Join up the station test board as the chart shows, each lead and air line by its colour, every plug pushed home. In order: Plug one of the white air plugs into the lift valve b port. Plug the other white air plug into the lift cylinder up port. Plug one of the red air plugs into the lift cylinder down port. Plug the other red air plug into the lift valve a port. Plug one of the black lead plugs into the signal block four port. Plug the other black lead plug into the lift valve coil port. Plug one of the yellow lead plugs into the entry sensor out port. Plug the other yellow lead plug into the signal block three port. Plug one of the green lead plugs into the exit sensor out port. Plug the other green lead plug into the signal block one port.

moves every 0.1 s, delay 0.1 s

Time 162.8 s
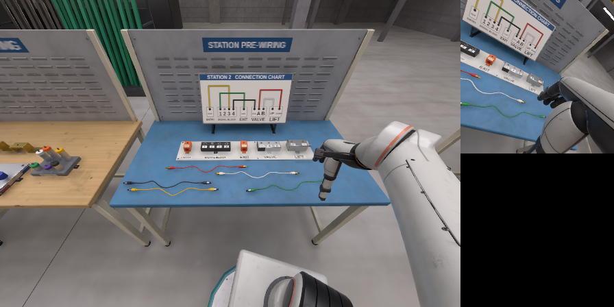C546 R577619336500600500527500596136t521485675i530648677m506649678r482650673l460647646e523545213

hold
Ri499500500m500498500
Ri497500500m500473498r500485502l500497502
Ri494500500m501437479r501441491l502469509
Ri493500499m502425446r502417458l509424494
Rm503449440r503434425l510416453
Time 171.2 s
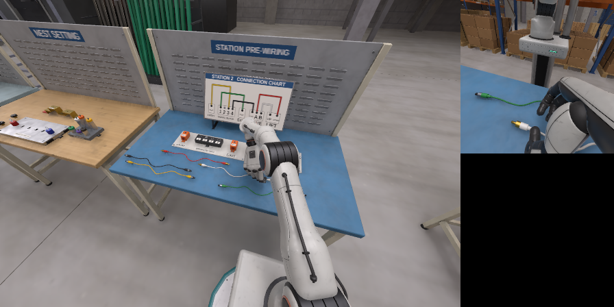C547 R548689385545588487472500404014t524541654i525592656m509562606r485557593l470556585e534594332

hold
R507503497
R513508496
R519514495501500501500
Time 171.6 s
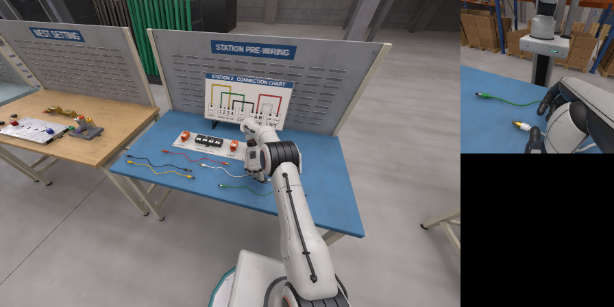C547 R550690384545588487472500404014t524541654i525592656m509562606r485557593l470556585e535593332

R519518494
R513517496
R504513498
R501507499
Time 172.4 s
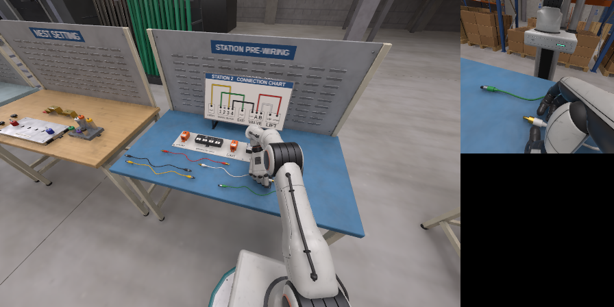C547 R556698383544589488472500404013t525542654i525592656m509562606r485557593l470556585e538595333

Ri500496500
Rt499503500i500495500
hold
Rt499503500i500495500
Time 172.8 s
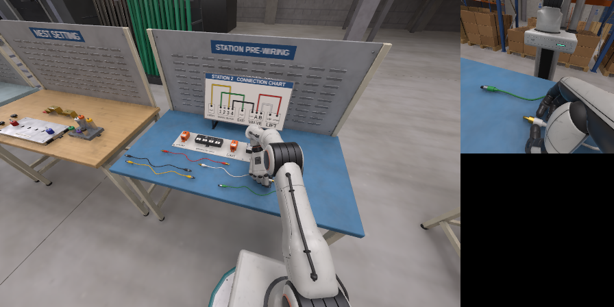C547 R556698383544589488472500404006t525546655i525586656m509562606r485557593l470556585e538595333

Rt499503500i500495500
hold
Rt499503500i500495500
Rt500502499i501497499m500500499
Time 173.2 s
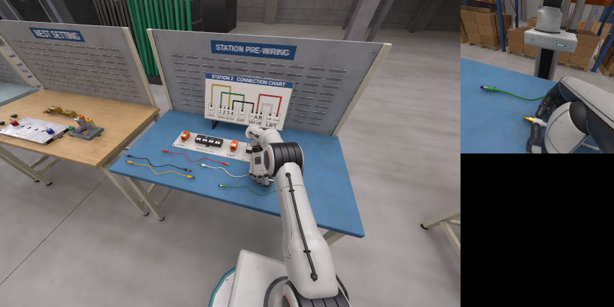C547 R556698383544589488472501404001t525549654i526582657m509561606r485557593l470556585e538595333

Rt501511495i502489494m500500496r500501497l500500497
Rt502518491i504483489m500499495r500500496l501500496
R500496498t502520490i504481488m500500495r500500496l501501496
R500488498t502521490i501480488m500500495r500500496l501501496
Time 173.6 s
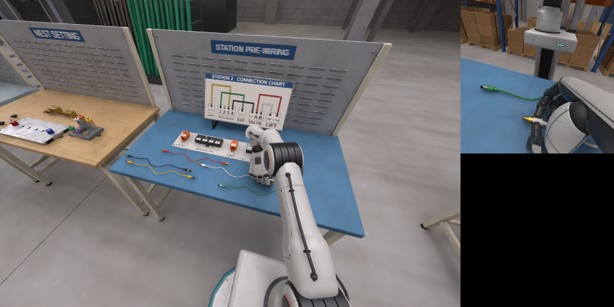C547 R556698383544589488472500404000t525551654i531579655m509561601r486557590l470556581e538595333

R500476499t503520490i499482490m500500496r500501496
R501463500t503516493i501486493m500500496r500501496l501501497
R505458500501504506500t503514494i501488494m500500496r500501496l500501497
R512459501505511516500t503516492i503486492m500500496r500501496l500501497
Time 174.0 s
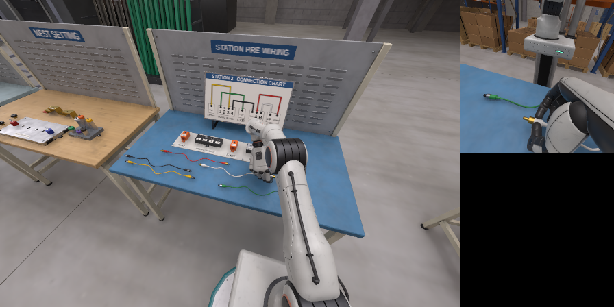C547 R555687383543589488472501404000t524551654i526579656m509561595r486557585l470557577e538589331

R521467502508518525500t504518491i504483491m500500496r500501496l500501497
R526480503510523531500t504521489i504481489m500501497l500501497
R527491503512525533500m500502498r500502498l500501498
R527493502514526533500t504522489m500502498
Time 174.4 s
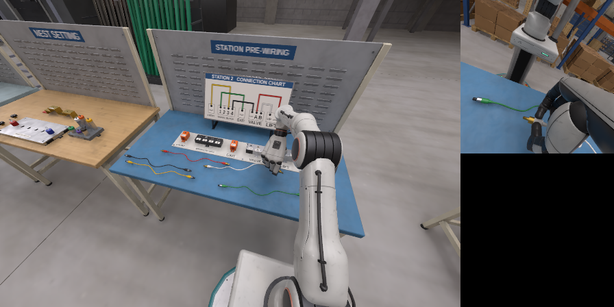C547 R561676385505600494448498415000t525551654i526579656m509562590r486558581l469559573e553578325

R527493501516528532500r499502499
R527494501516530530500
R525494501516530528500
R524495501517532526500
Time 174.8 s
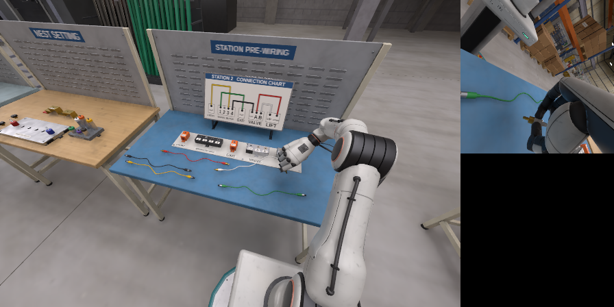C547 R570673388465590524421484441000t525551654i526579656m509564589r486560580l469559572e573572315

R522495501517534523500
R519495502516534520500
R513495504515534517500
R504496508513534513500
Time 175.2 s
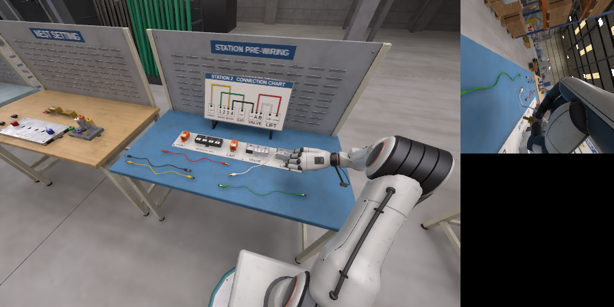C546 R578669391460567563408466478000t525551654i526579656m509564589r485560580l469559572e585566303

R493497513511532508500
R482499517510531504500
R475499521509529499500
R473499523506526493500
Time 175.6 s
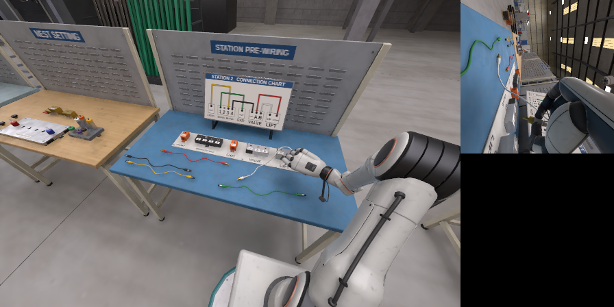C546 R575668399489553584411457515000t525551654i526579656m509564589r485560580l469559572e581559298

R472498525505525489500
R471498525503522486500
R470499526501520484500
R471498527499519484500
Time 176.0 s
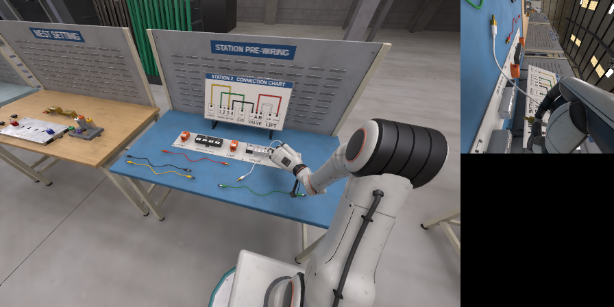C546 R566667411527546584415471544000t525551654i526579656m509564589r485560580l469559572e564552299

R471497528497518485500
R472497527495516488500
R473497526494514491500
R479502528494512495500
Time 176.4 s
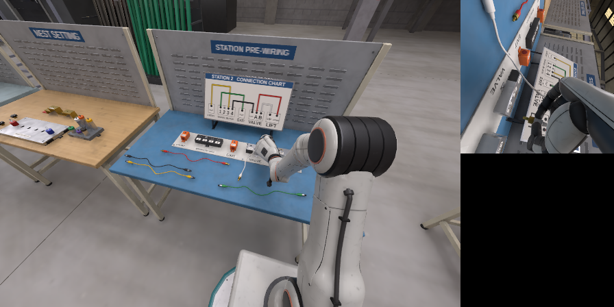C547 R557666423556542571425490566000t525551654i526579656m509564589r485560580l469559572e547551301

R488508529495508498500
R500513529497504500500
R509517527
R511516522501500500500
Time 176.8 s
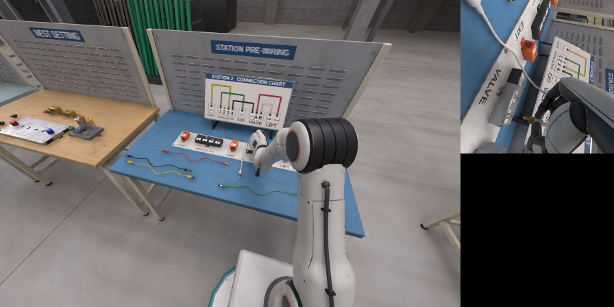C547 R554671435565545561433497574000t525551654i526579656m509564589r485560580l469559572e540556307

R509511515
R505505508
hold
Rt504519491i503483491r500501499l500500499
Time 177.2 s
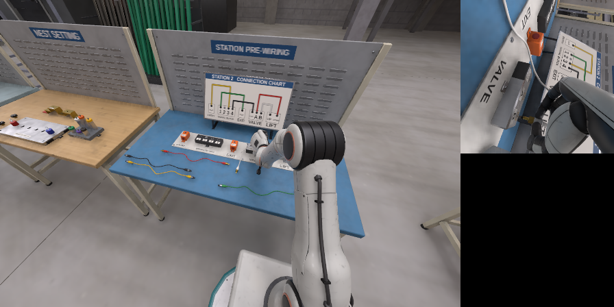C547 R557676441565544561433497574000t525551654i526579656m509564589r485560580l469559572e541563314

Rt503514493i502487493m500501498r500502498l500501498
Rt502511495i498490495
Rt503510495i496491495m500501499l501500500
R501499499i502492496m500500501
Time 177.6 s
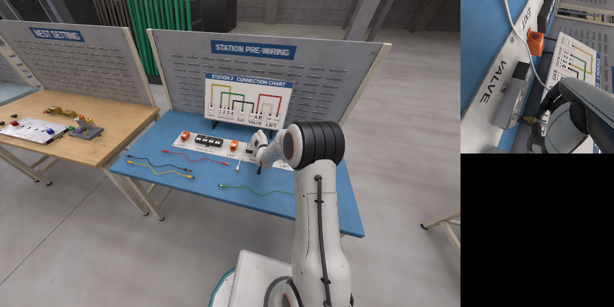C547 R557676441565544562432497574000t525551654i526579657m509565587r486562578l468560571e541563314

Rr500500501
hold
hold
R502503497
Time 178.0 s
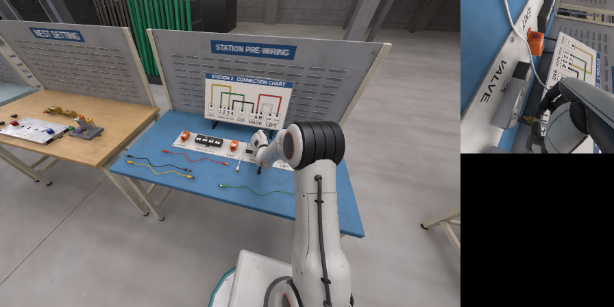C547 R557676441565544562432497574000t526551654i527579657m509565588r486562579l469560571e541563314

R502507496
R502508497
R501504499
R501502500
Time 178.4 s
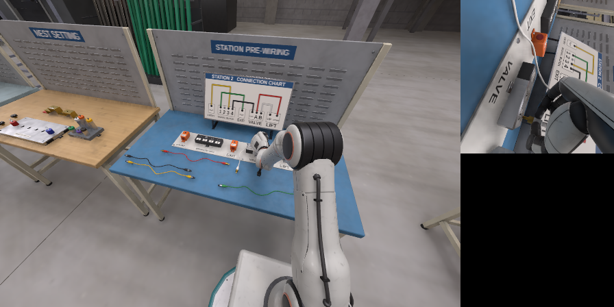C547 R557678440565544562432497574000t526551654i527579657m509565588r486562579l469560571e542564315

R501501501
R502500502
hold
R501500499
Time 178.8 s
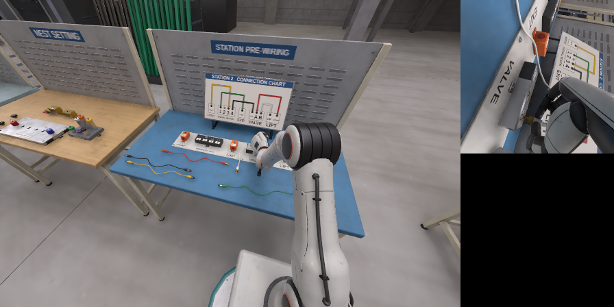C547 R558679441565544562433497574000t526551654i527579657m509565588r486562579l469560571e542565316

R500500497
R500500497
R500500498
hold
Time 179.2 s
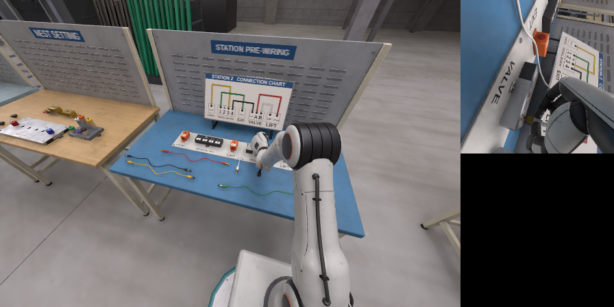C547 R558680441565544562432497574000t526551654i527580657m509565588r486562579l469560571e542565316

hold
R501502499501500501500t502513494i501488493m500499501l501500501
R501505499501500502500t503515493i502485492
R501506498t503517491i503484490
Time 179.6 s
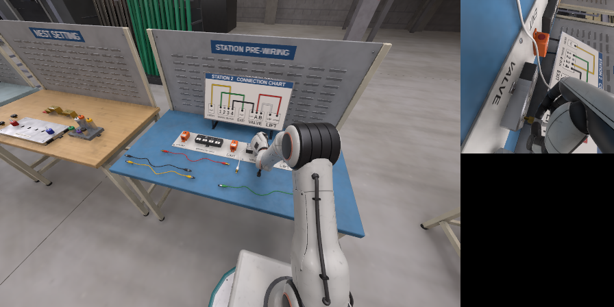C547 R558680441565544562433495574000t525551654i526579657m509564589r486562579l469560572e542565317

R501507498t504519490i504482489
R501507498t504521489i504480488
R502509497t505521489
R502511497
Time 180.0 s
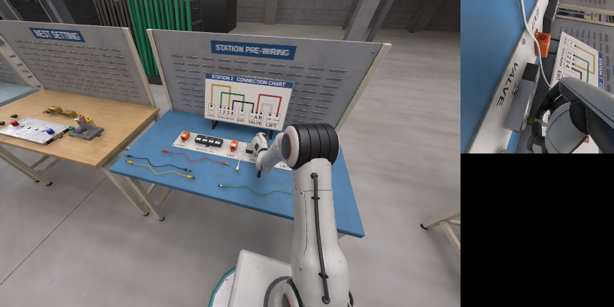C546 R558682441564544562432495573000t524551654i526579656m509564589r486562579l469560572e542567318

R502512496
R502510497
hold
Rt503520489i503480487
hold
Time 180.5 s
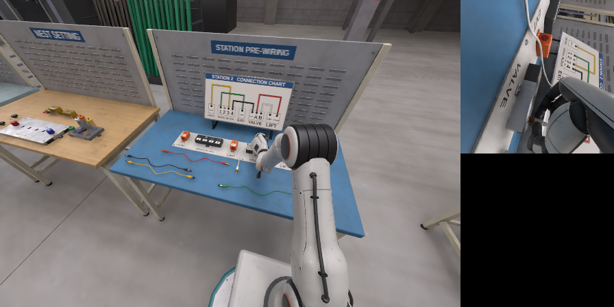C546 R558683441564544563432494573000t524552653i527579656m509564589r486562579l469560572e542568319

R502507497
R501501499
R501496500500500500500
R501495500
Rt503519491i502481489
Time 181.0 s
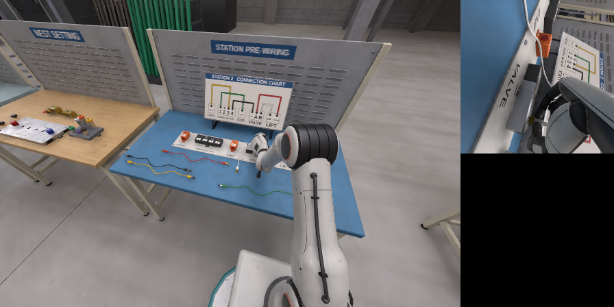C547 R557683441564545562432495574000t524551654i528579656m509564589r486562579l469560572e542567318

Rt503520490
Rt503521489i503480487
hold
hold
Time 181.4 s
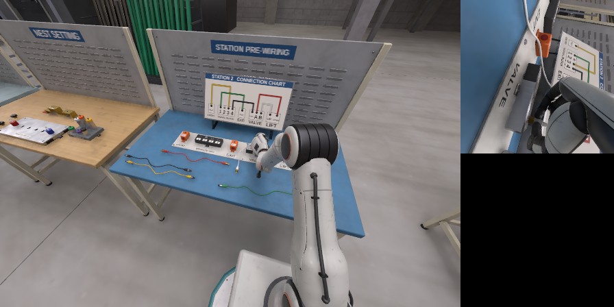C547 R558683441564545562432495574000t524551654i526579656m509564589r486562579l469560572e542567318

Rt502517491i503484490
R501497500t501507497i501493497
Rt500499500i500501500
Rt500499500
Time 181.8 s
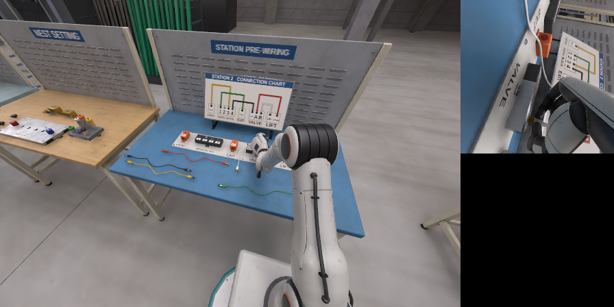C547 R558682441564544562432495573000t524551654i526579656m509564589r486562579l469560572e542567318

Rt500499500i500502500
R501500499t500498500i500502500
Rt499495500i499506500m500500502r500499501l500499501
Rt499490501i498511500m500499508r500497504l501498505
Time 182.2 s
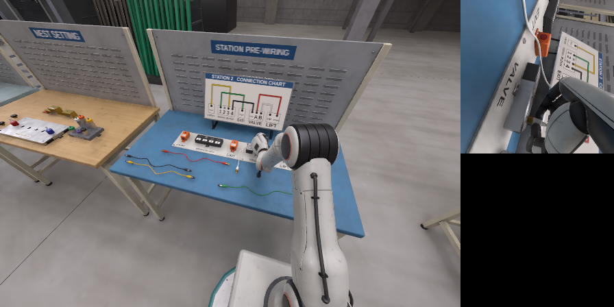C547 R558682441564544563432494573004t525548654i526582656m509564589r486562580l469560572e542567318

Rt500492500i499509500m500499508r500495506l500498504
Rt500497500m500500509r500499506l501498507
Rt500501500m500500508r500499505l500499505
Rm500499506l500500504
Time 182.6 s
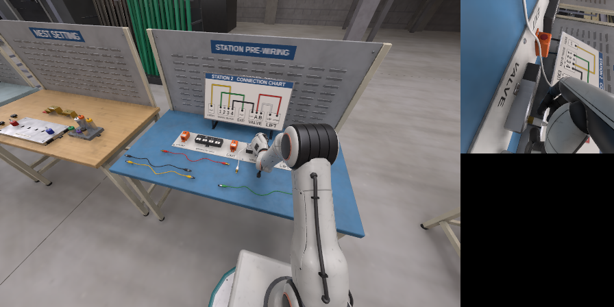C547 R558682441564544562432494573016t524540655i525592656m509563600r486558587l469557579e542567318

R500499498m500500503r500500503l500500502
R497496495m500500502r500500503l501500502
R492492491r500500503l501500502
R485487485r500500503l501500502
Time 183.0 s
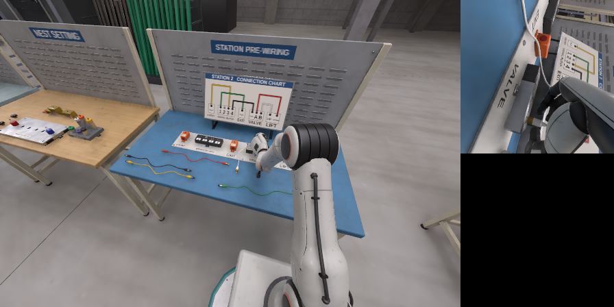C547 R557681440564544562432494573015t524541655i525592657m509562605r486558591l469557583e542566317

R480481479r500500502l501499501
R476471474l500499501
R473464471l500499501
R472464465
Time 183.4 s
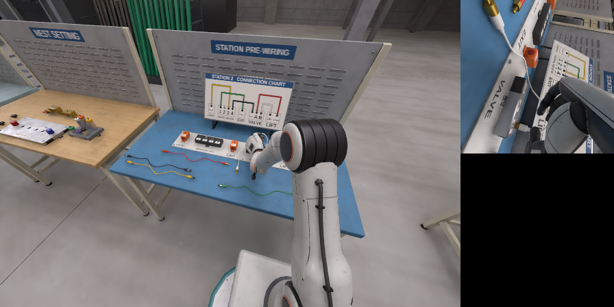C547 R547672431564544563432494573015t524541655i525592657m509562605r486558593l470556584e538558310

R474470460
R479480456
R485489457
R490496466
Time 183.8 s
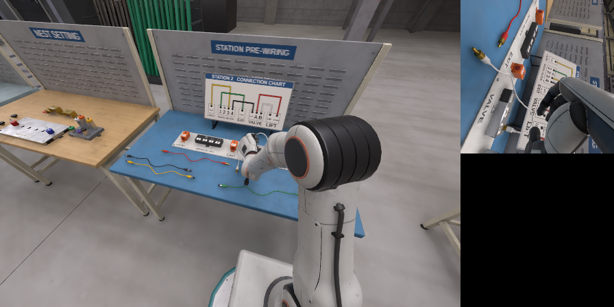C546 R536661414563545563432494573015t524541655i525592657m509562605r486558593l470555585e534547294

R495498479
R499500490
hold
R501500499
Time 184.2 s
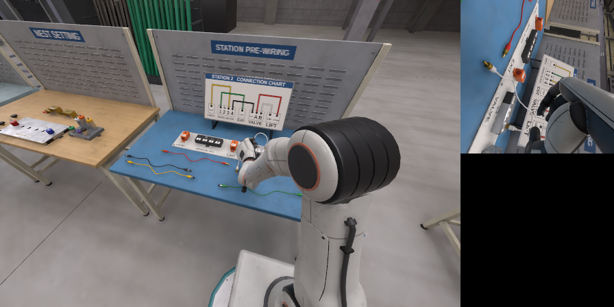C546 R534660406564544563432494573015t524541655i525593657m509562605r486558593l470555585e533544288

hold
hold
B501505500
B504516500
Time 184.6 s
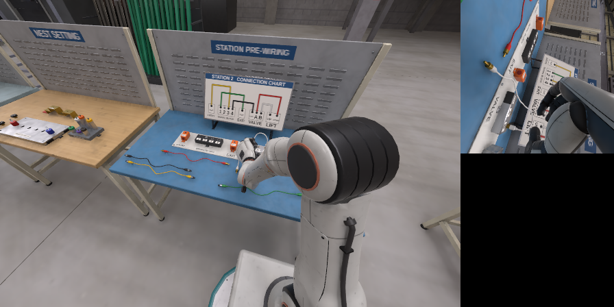C546 R534661406564545562432494573015t524541655i525593657m509562605r486558593l470555585e533544288

B507528500
B511539500
B513548500
B515555501
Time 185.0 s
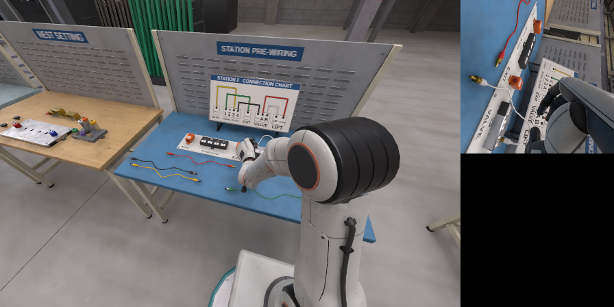C546 R534661406564545563432494573015t524541655i525593657m509562605r486558593l470555585e535544287

B515559501
B516562500
B516563500
B516560500
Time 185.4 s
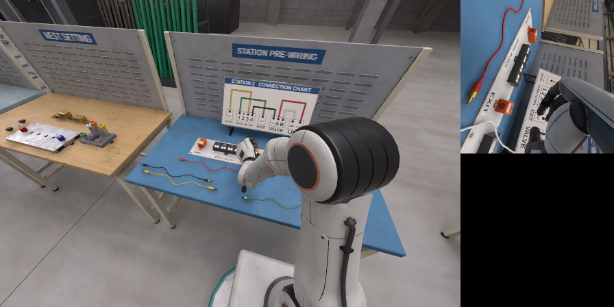C547 R534661406564544563432494573015t524541655i525593657m509562605r486558593l470555585e536544286

B515556500
B513550500
B511540501
B508530500
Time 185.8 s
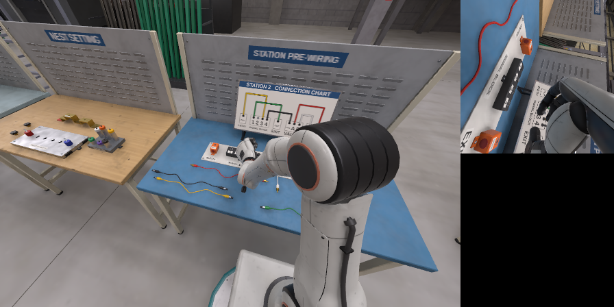C547 R534661406564544562433495574015t524541655i525593657m509562605r486558593l470555585e535544286

B505518500
hold
hold
hold
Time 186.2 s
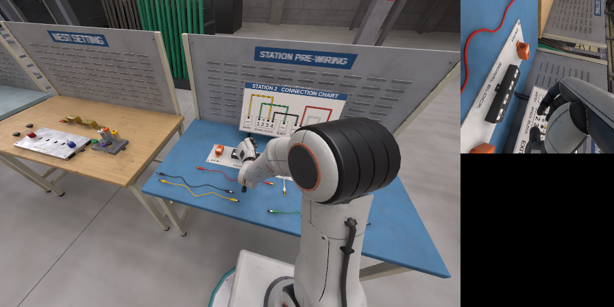C547 R535661406564544562433495574015t524541655i525593657m509562605r486558593l470555585e533544287

hold
R500499499
R503500497501499501500
R507501494502498503500
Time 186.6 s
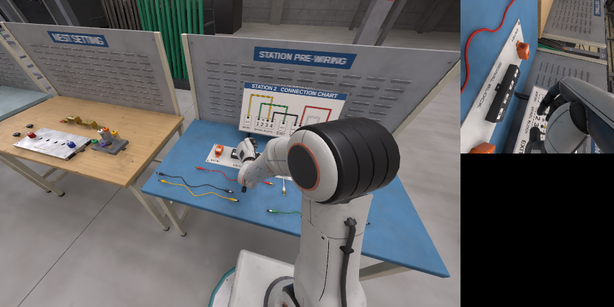C546 R534661406564544563432494573015t524541655i525593657m509562605r486558593l470555585e533544287

R513502490503497507500
R517503487504495512500
R523505483504494517500
R526506481503493521500
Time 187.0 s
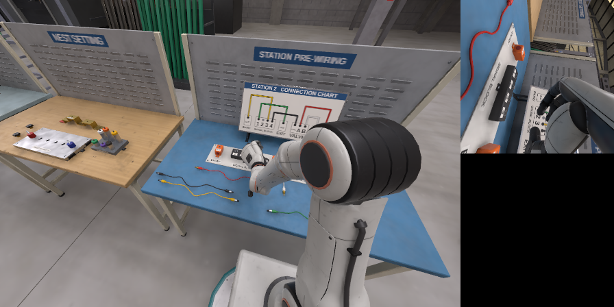C546 R539662402554549568430481569015t524541655i525593657m509562605r486558593l470555585e537543287

R528506480502493524500
R530506479500493527500
R530507480497492528500
R529507481495491528500
